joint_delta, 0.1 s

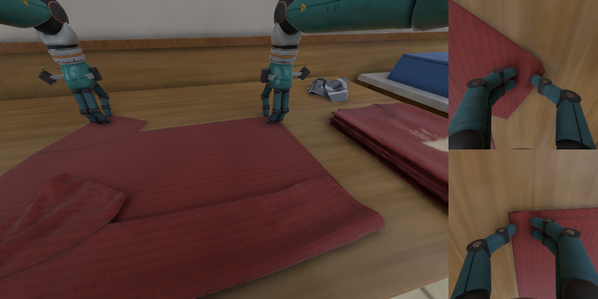R joints 76 20 -53 35 -115 84 13, 606 -139 818, 0 0 -100, -97 -23 0, 24, tips 0 -21 145, 12 20 146, -12 20 146. L joints 76 41 -76 31 -86 75 16, 604 365 818, 0 -1 -100, 98 21 -1, 24, tips 0 21 145, 12 -20 146, -12 -20 147. Torso joints 487. Base. Head 0 42. Camera 191 0 1051, 74 0 -67, 0 -100 0

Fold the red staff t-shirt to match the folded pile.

R500501500502499497501492t500505500i500496500m500496500 L499502500502500499500492t500496500i500505500m500505500 B500500500
